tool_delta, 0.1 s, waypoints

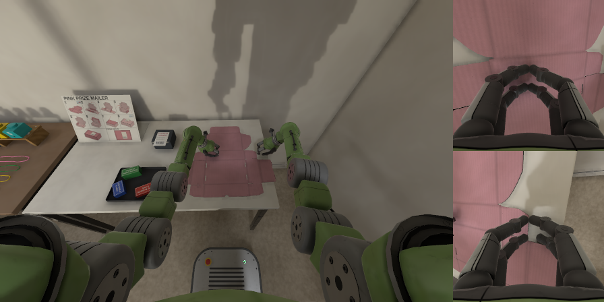R 210 743 578, -38 89 24, 92 36 11, 0, tips 18 -7 147, 18 9 147, -18 22 147, -18 -8 147. L -74 755 571, 37 90 24, 93 -36 -8, 0, tips 18 7 146, 18 -6 146, -18 -7 146, -18 6 146. Base. Head 0 52. Camera 786, 0 79 61, 100 0 0

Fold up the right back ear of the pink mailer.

R495502518499500502500t500503500i500496500m500495500r500504500 L496494514499499501500t500497499i500505499m500504499r500496499 B500500500
